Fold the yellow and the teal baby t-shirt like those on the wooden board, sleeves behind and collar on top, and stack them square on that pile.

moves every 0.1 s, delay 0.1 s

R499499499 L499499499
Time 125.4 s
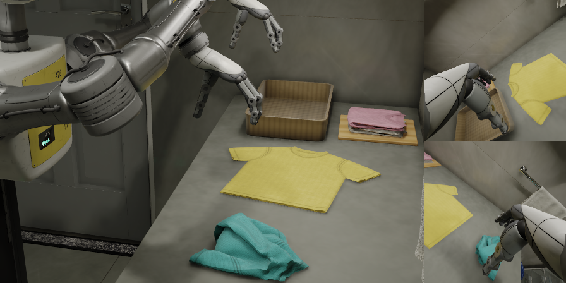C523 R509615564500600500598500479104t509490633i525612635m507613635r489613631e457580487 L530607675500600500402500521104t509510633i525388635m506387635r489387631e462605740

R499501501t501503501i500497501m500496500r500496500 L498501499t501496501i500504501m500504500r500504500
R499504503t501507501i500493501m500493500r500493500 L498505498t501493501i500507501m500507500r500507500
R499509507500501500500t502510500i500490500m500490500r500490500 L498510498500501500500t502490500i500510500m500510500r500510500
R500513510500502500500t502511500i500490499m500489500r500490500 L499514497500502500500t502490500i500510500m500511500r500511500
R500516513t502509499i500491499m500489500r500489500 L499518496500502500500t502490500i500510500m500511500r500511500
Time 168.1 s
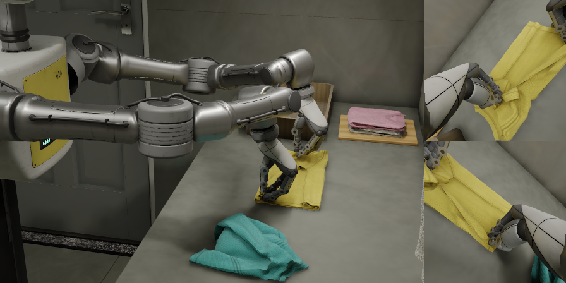C523 R535676592467594507592534480000t517543635i526555636m507555635r489554632e479606522 L561671644471594518420466550000t518455634i526442636m504446636r489447631e491637704

R501498498498500492500t497483500i500519500m500518500r500518500 L499498500495500493500t497519500i499484500m501485499r500486499
R502499498498500491500t497483501i499515499m500513500r500511499 L499499499495500493500t497518501i499488499m502485499r500492498
R502499499498500491500t499493500i499506499m500507500 L499500500496500493500t499507500i499496499m501493500
R501499499498500492500t500499500i499501500 L499499500496500492500r500498500
R501499498498500492500i500499500 L499498500495500492500t500499500
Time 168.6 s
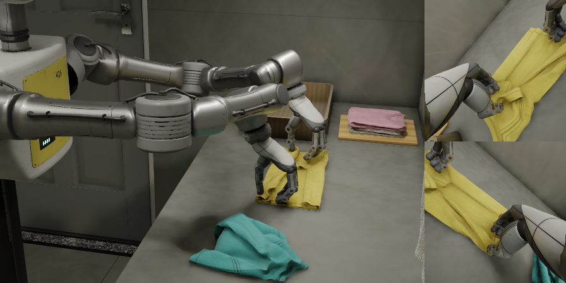C523 R538675591482598504596518479032t515527634i525575635m507574635r489574631e479603520 L561672644484598510417481552032t515473634i524425635m507426635r489426631e486641709

R502499498498500491500 L498499500495500493500
R502499498499500491500 L499499500496500493500
R502499498499500492500 L499499500496500493500
R501499498498500492500 L499500500496500493500
R500499499 L499499500
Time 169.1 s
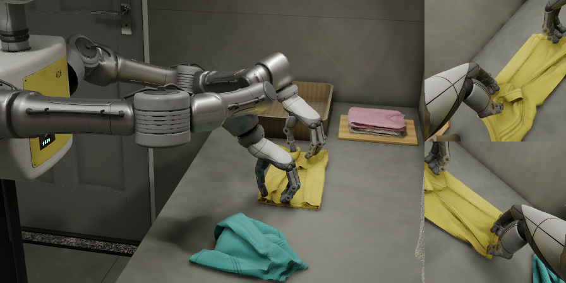C523 R540675590497600501598503479031t515527634i525574635m507574635r489574631e478601519 L562671644498600502415497553031t515472634i524426635m506426635r489426631e481645715

L499499500499500499500
hold
R499499500
hold
hold
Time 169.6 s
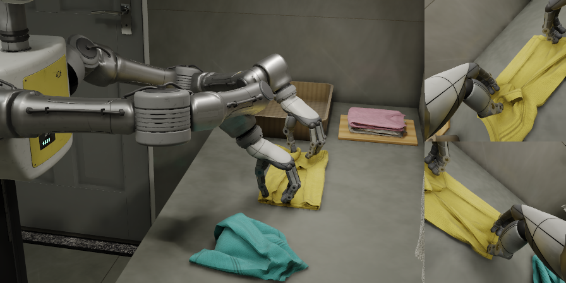C523 R540675590500600500598500479031t515527634i525574635m507574635r489574631e478600519 L562672644500600500415500553031t515472634i524426635m506426635r489426631e479646716

R502499498 L501498498
R505499497 L504498497
R509499497 L508499495500501499500
R511499496 L510498494500502499500
R512499496 L511497494500502500500
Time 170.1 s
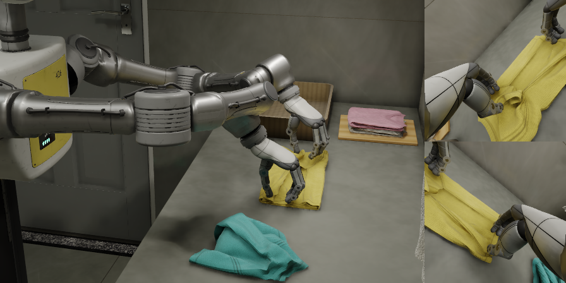C523 R544675589499600500598500479030t515527634i525574635m507574635r489574631e478601520 L565671643500600500416500554031t515472634i524426635m506426635r489426631e481646713

R511498496 L511497495500502500500
R509496497500501499500 L510495497500503500500
R507493498 L508492498500504500500
R505489499500502499500 L506487499500505499500
R503486500500503500500 L505483499500505499500
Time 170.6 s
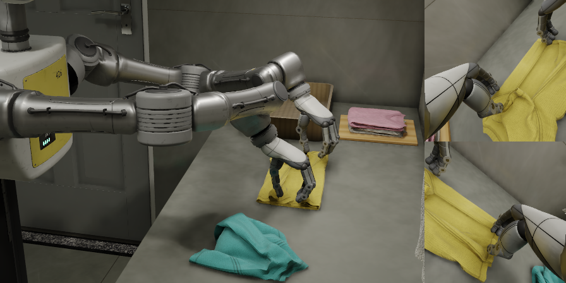C523 R549673588500600500597500477030t515527634i525574635m507574635r489574631e479600521 L571668641500600500420500560031t515472634i524426635m506426635r489426631e485643710

R502484500500503500500 L504481500500505500500
R501484500500503500500 L502482501500505500500
R499485501500503500500 L501484501500505500500
R498485502500503500500 L500485501500506500500
R497485503500503500500 L499486501500506500500
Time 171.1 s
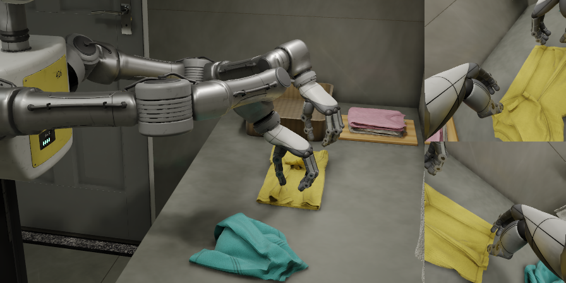C523 R550666589500600500596500472030t515527634i525574635m507574635r489574631e479597523 L573661642500600500425500566031t515472634i524426635m506426635r489426631e487638709

R496485503500503500500 L498486501500505499500
R495485503500503499500 L498486502500505500500
R494485504500503500500 L498487502500505500500
R493485504500503500500 L498487501500505500500
R492485505500503500500 L497487502500505500500
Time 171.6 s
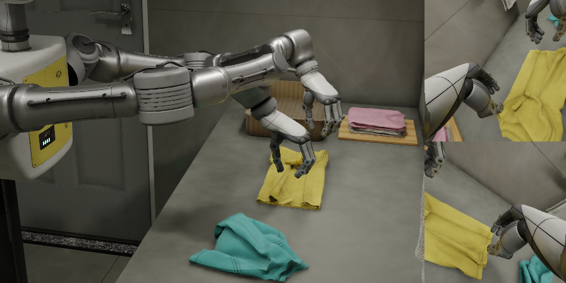C523 R548658591500600500594500466030t515527634i525574635m507574635r489574631e479591525 L572654643500600500433500574031t515472634i524426635m506426635r489426631e489633709

R491486505 L497488502500505500500
R491488504500502500500 L497490502500504500500
R493490503500502500500 L497493502500503500500
R495493502 L497495501
R496496501500501500500
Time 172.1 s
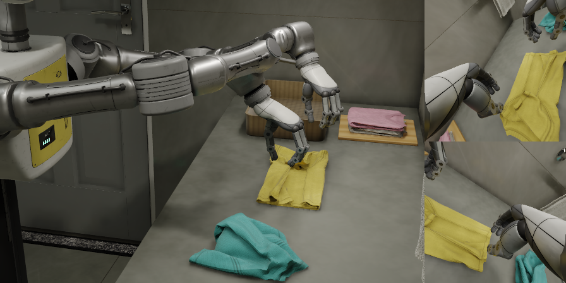C523 R544652594500600500593500463030t515527634i525574635m507574635r489574631e478588527 L571650644500600500438500578031t515472634i524426635m506426635r489426631e489631710

hold
hold
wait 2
R499499498 L498498498 B500501500
R498499497 L498498496 B500502500
R498499496 L498499495 B500504500
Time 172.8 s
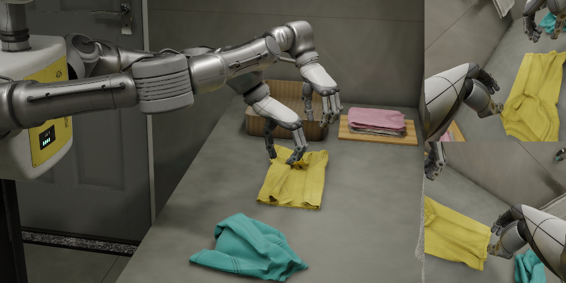C523 R544652594500600500593500462030t515527634i525574635m507574635r489574631e478587527 L571649644500600500438500578031t515472634i524426635m506426635r489426631e489631710

R498499494 L498499495 B500505500
R498499493 L498499494 B500506500
R497499492 L497499492 B500507500
R497499491 L497499491 B500509500
R497499490 L497499490 B500510500
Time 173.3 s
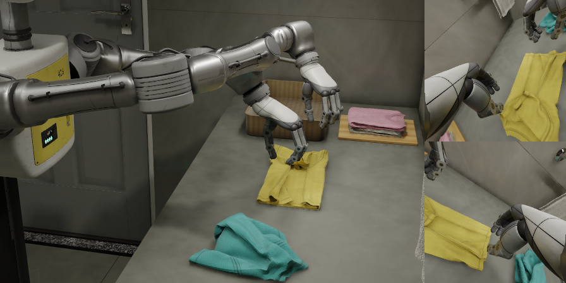C523 R544652593500600500593500462030t515527634i525574635m507574635r489574631e478587527 L571649644500600500438500578031t515472634i524426635m506426635r489426631e491631712

R497499489 L496499489 B500510500
R496499488 L496499488 B500511500
R496499487 L496498487 B500512500
R496499486 L496498486 B500513500
R496499485 L496499486 B500514501
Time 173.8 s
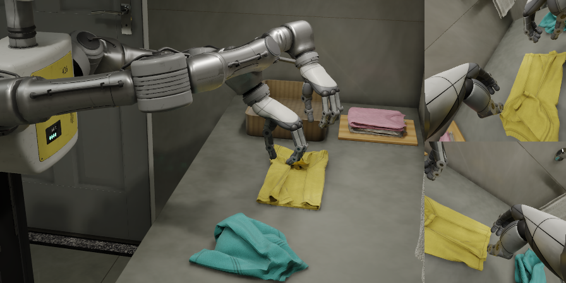C523 R544652593500600500593500463030t515527634i525574635m507574635r489574631e478586527 L571649644500600500438500578031t515472634i524426635m506426635r489426631e493632714

R496499485 L496499485 B500515501
R496499485 L496499484 B500516500
R495499484e496505486 L495499483 B500516500
R495499483 L495498483 B500516500
R495499482 L495498483 B500516500
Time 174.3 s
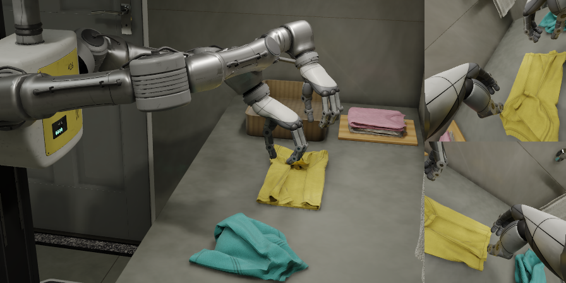C523 R544652594500600500593500463030t515527634i525574635m507574635r489574631e477587528 L571649644500600500438500578031t515472634i524426635m506426635r489426631e497633719

R496498482 L495499483 B500517500
R496499483 L495499483e505498491 B500517500
R496499483 L496499483 B500517500
R495500483 L496498482 B500517501
R495499482 L495499482 B500517501
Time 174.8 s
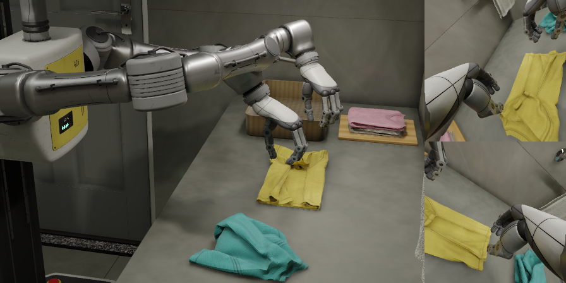C523 R544652593500600500593500463030t515527634i525574635m507574635r489574631e475586528 L571649644500600500438500578031t515472634i524426635m506426635r489426631e501632723

R495499483 L495499483 B500517500
R495499483 L495499483 B500517500
R496499483 L495499484 B500516500
R496499484 L496499485 B500516500
R496499484 L496499484 B500515500
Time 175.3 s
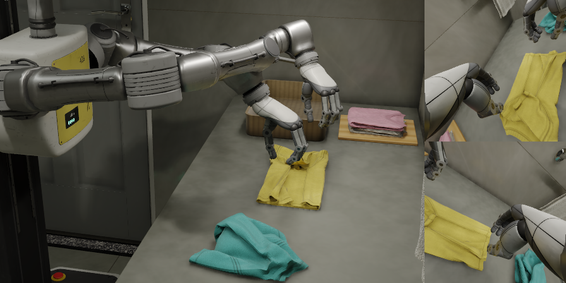C523 R544652593500600500593500463030t515527634i525574635m507574635r489574631e472586530 L571649644500600500438500578031t515472634i524426635m506426635r489426631e505633727

R496499486 L496499485 B500515500
R496499486 L496499486 B500514500
R496500487 L496498487 B500513500
R496499487 L496499488 B500512501
R497499488 L497499488 B500511500
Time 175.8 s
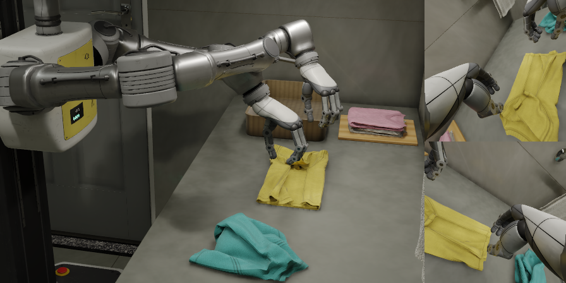C523 R544652593500600500593500463030t515527634i525574635m507574635r489574631e470586532 L571649644500600500438500578031t515472634i524426635m506426635r489426631e508633729

R497499490 L497499490 B500510500
R497499491 L497499491 B500510500
R497499492 L497499492 B500509500
R498499494 L498499493 B500507500
R498499494 L498499494 B500506500
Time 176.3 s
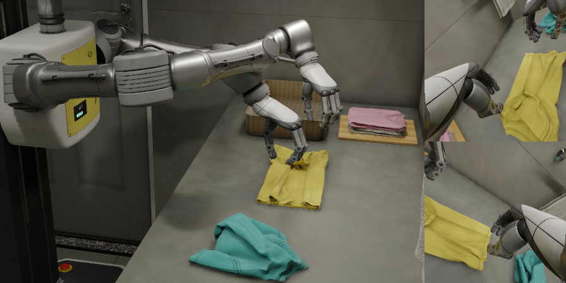C523 R544652594500600500593500463030t515527634i525574635m507574635r489574631e469586533 L571649644500600500438500578031t515472634i524426635m506426635r489426631e510633731

R498499495 L498499495 B500505500
R498499497 L498499496 B500503500
R498499498 B500502500
hold
hold
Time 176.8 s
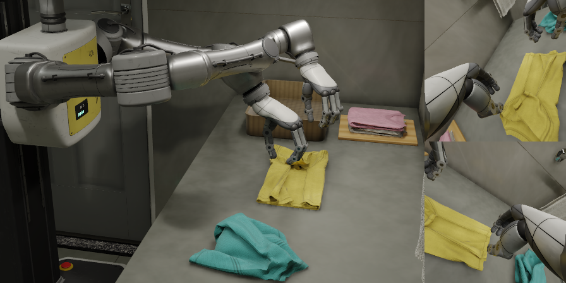C523 R544652594500600500593500463030t515527634i525574635m507574635r489574631e468586534 L571649644500600500438500578031t515472634i524426635m506426635r489426631e511633732

hold
R499499500500502500500 L498499501500502500500
R500499500500505500500 L496499503499504500500
R501500500500508500500 L495500505499505499500
R502500500499511500500 L494500506498507499500
R502501500499514499500 L493502507498509500500
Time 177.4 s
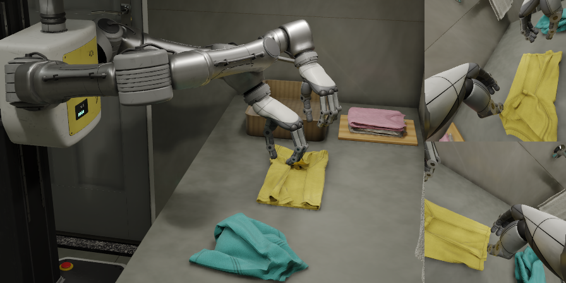C523 R544652593500600500590500456030t515527634i525574635m507574635r489574631e469586535 L570649645501600499442501581031t515472634i524426635m506426635r489426631e510634733

R502502499499515499500 L493503507498511500500
R502504500500515500500 L493504506498511499500
R503505499500516500500 L493505507498511499500
R502506499499516500500 L493507507498511500500
R502506500499516499500 L494507506498511500500
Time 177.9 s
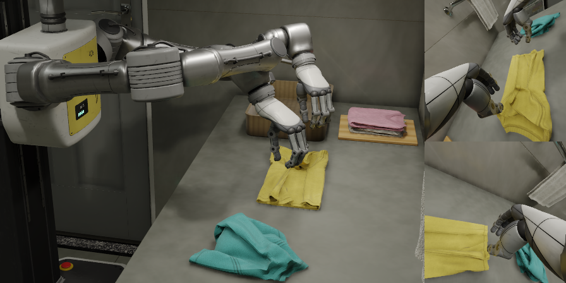C523 R546654593500600500575499433030t515527634i525574635m507574635r489574631e474587542 L567652648502600495458505591031t515472634i524426635m506426635r489426631e508636738

R502507500499516499500 L494508506498511499500
R502508499500516500500 L494508506498511499500
R501509499500515500500 L494509505498511500500
R501509499499515500500 L495510505498511500500
R501510499499516500500 L495511504498511499500
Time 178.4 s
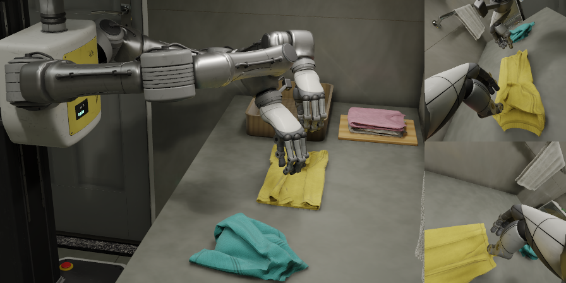C523 R548659592501600499549498413030t515527634i525574635m507574635r489574631e480591551 L564657652501600491480509598031t515472634i524426635m506426635r489426631e505640742

R501510499500516500500 L495511504498511499500
R501510499500516499500 L495511504498511500500
R501511499499515499500 L496511504498511500500
R500512499499513500500 L497512503498509500500
R500513499500511500500e507508514 L497513503499507500500
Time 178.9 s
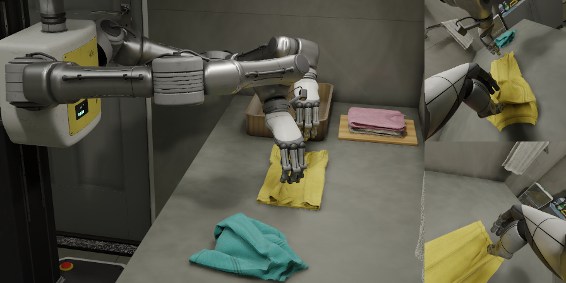C523 R549665592501600498522498402030t515527634i525574635m507574635r489574631e485596558 L562664654500599486501514599031t515472634i524426635m506426635r489426631e504643742

R500515499500508500500e506506513 L497516503500506500500
R500516499500506500500e505507511 L497517502500505499500
R500517499500505500500 L497518502500504499500
R500516499500505499500 L498516502500503500500
R500512499 L498512501501502500500
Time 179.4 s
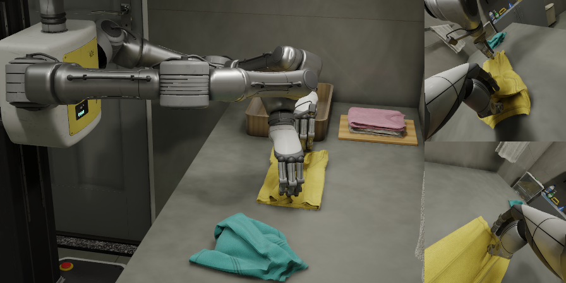C523 R549673592500600497509497400030t515527634i525574635m507574635r489574631e486599562 L561672655499599486510514598031t515472634i524426635m506426635r489426631e503646742

R499508499500502500500 L498508500501501500500
R498504500 L498504500500501500500
R499501500
hold
Lt500497500m500501500r500503500
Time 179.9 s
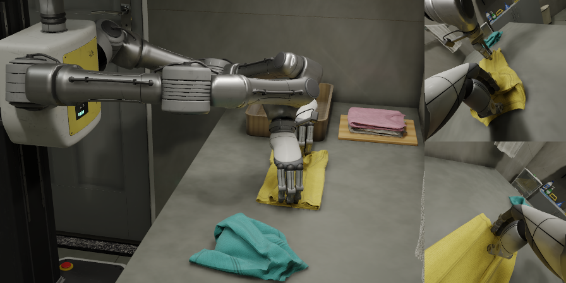C523 R550677592500600497505497400030t515528634i525574635m507574635r489574631e487602563 L561677656499599486512514598031t515472634i524426635m506426635r489426631e502648742

Lt500493499i500503500m500502500r500504500
L499500499t501489498i500505499m500503499r500504500
L499502499t500503500i501500500m500499500r500497500
Lt499506501m500499500r500496500
Rt500499500 Li500497501
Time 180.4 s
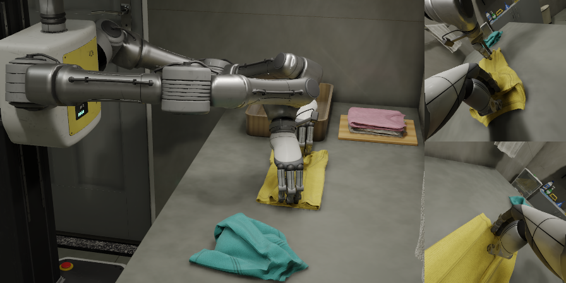C523 R550677592500600498506498400030t515528634i525574635m507574635r489574631e487602563 L561677656499599486512514598026t515469633i525428635m506427635r489427631e502648741

Rm499499501 L499500500m500499501
hold
Lt499503501
L499500500500499500500
R501501499500498500500 L497500500500498500500
R503501499500496500500m500501500 L494501500501496500500t499503500
R505500499500494499500m501501500 L491501500501494500500m501499501
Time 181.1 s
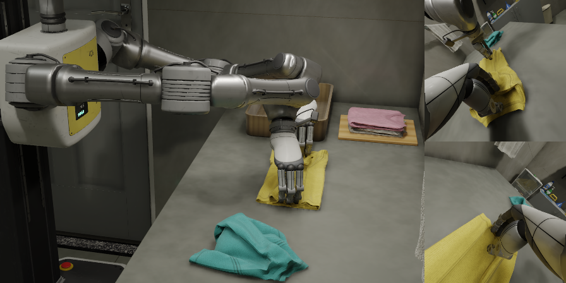C523 R550677592500600497507497400030t515527634i525574635m506573636r489574631e487602563 L561677656499599486511514598029t515471634i525426635m506427635r489426631e502649742

R507500498500492499500 L489501500500493500500t499503500
R508501498500491500500 L487501501500491500500
R508501498500490500500m500501500 L486501500500490500500m500498501
R509500499500490500500 L486501499500490500500
R509501499500490500500m500502500 L486501499500491500500
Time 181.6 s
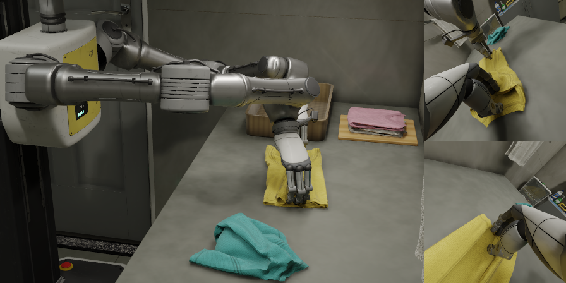C523 R554677591500600498521498402030t515527634i525574635m507573635r489574631e487601562 L555677656501599486496514599030t515473634i525426635m507427636r489426631e498652748

R509501500500490499500 L486501499500491501500m500498500
R508500500500490499500t500501501 L486501498500490501500
R508500500500490500500 L486501498500490500500
R509501501500490500500t500503500i500499500m500499500r500497500 L486501497500490500500
R509501502500490499500t501508498i500496500m500497500r500494500 L486501497500490500500
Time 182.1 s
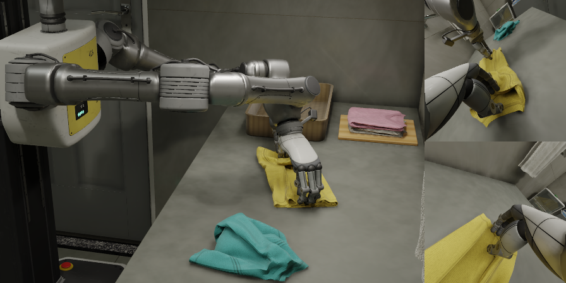C523 R559677591500600498538498408031t515527635i525574635m506574635r489574631e486600562 L549677656503599486479514597031t515473634i525426635m507426635r489426631e493656753

R508501501500491499500t501506498i500497500 L487501497500491500500
R507500501500492499500t500503499r500496500 L488501497500492500500t500502501
R505500501500493499500 L490501497500493501500m500500501
R504500501500495500500t499498500i500501500 L492501497500495500500
R502500500500497500500 L495501498500497500500
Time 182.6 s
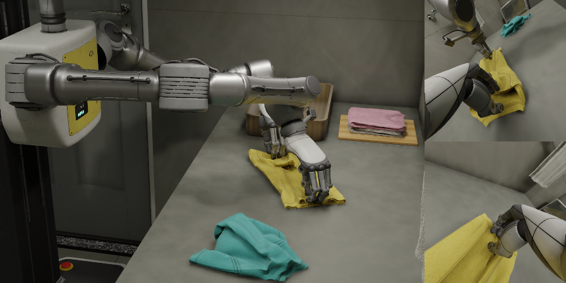C523 R563677593501600498552497415022t516533633i525571635m506571635r489568631e486600561 L543677654505599487464514592030t515472634i525426635m507426635r489426631e489660754

hold
Rt500499501 Lm500499500
hold
Rt500499501
R499500500r500499500
Lt500502500
R499499499 L499499500
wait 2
